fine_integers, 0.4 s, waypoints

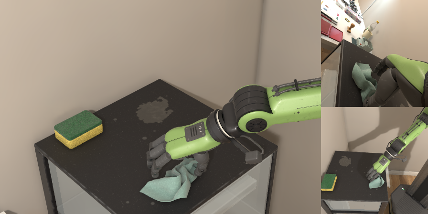R 419 -284 28, 19 -27 -94, 98 16 16, 73, tips 15 3 125, 21 91 125, 4 90 126, -13 91 122. Camera 404 523 768, 5 -81 -58, -100 -4 -2
41854,-28382,2799,18470,21179,-1093,7300,1493,258,12468,2107,9082,12507,423,9035,12569,-1262,9126,12169

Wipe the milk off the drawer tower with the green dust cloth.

40607,-28012,9084,18567,21089,-1120,7282,1501,265,12471,2102,9089,12503,402,8967,12553,-1247,9170,12184
